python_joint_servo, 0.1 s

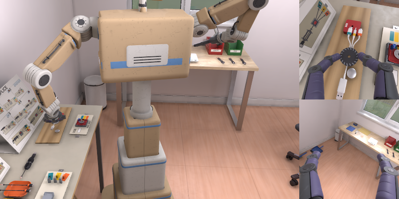R joints 30 132 -103 144 41 10 146, 268 -442 469, 88 23 -40, 34 -92 21, 126, tips 0 -74 146, 0 74 147. L joints -51 45 -16 90 20 0 139, 152 481 68, 67 6 -74, 9 -100 0, 38, tips 0 28 146, 0 -27 147. Torso joints 722. Base. Camera -1309 254 1001, 85 -19 -49, -21 -98 3
right.servo_j([0.529, 2.305, -1.801, 2.506, 0.714, 0.181, 2.543])
right.gripper.move(0.126)
right.move_thumb(0.000, -0.074, 0.146)
right.move_index(0.000, 0.074, 0.147)
left.servo_j([-0.885, 0.778, -0.272, 1.563, 0.346, -0.003, 2.420])
left.gripper.move(0.038)
left.move_thumb(0.000, 0.028, 0.146)
left.move_index(0.000, -0.027, 0.147)
torso.move(0.722)
base.move(0.000, 0.000, 0.000)

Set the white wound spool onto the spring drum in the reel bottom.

right.servo_j([0.529, 2.305, -1.800, 2.506, 0.713, 0.182, 2.544])
left.servo_j([-0.868, 0.710, -0.320, 1.671, 0.375, -0.102, 2.295])
left.gripper.move(0.023)
left.move_thumb(0.000, 0.020, 0.144)
left.move_index(0.000, -0.016, 0.144)
